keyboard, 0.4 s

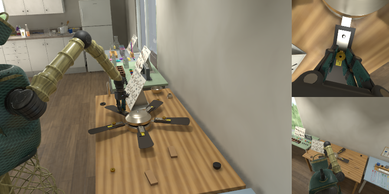R -230 847 1817, 0 100 1, -78 0 -62, 24. Base. Camera 1708, -2 39 92, 100 4 0

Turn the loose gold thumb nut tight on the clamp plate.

> a1 e49 x10
